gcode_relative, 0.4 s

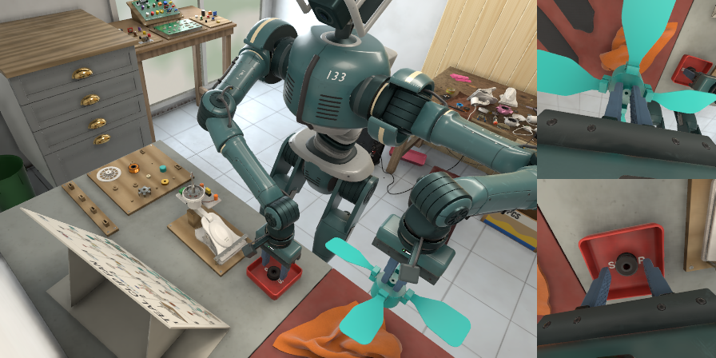R 389 154 838, 0 1 -100, 2 -100 -1, 50. L 387 415 1076, 0 -1 -100, 2 -100 1, 13. Base. Camera 821 459 1615, -58 -47 -67, -68 73 7

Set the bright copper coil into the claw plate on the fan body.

T1 G91 G1 X1.5 Y-17.8 Z83.6 A0.1 B0.4 C-6.4 S50.3
T2 G91 G1 X0.0 Y0.0 Z0.0 A0.0 B0.0 C0.0 S0.0
